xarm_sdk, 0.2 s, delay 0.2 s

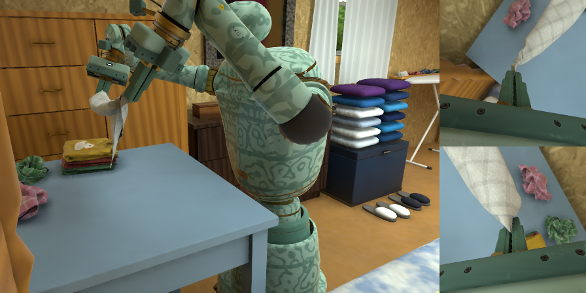R 591 -88 1056, 43 36 -83, 89 -33 32, 2. L 585 259 1119, 47 -33 -82, -85 -41 -32, 2. Base. Camera 748 876 1204, -47 -83 -30, -87 50 -1
right.set_servo_cartesian([590.5, -88.1, 1055.6, 158.8, -27.6, 80.1])
right.set_gripper_position(15)
left.set_servo_cartesian([585.1, 258.8, 1118.9, -158.4, -28.1, -75.1])
left.set_gripper_position(14)
base.move(0.0, 0.0, 0.0)

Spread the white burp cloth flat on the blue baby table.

right.set_servo_cartesian([585.4, -99.0, 1074.1, 157.5, -19.4, 86.1])
right.set_gripper_position(17)
left.set_servo_cartesian([584.4, 260.4, 1085.7, -157.5, -19.2, -84.4])
left.set_gripper_position(0)
base.move(0.0, -0.1, 0.0)
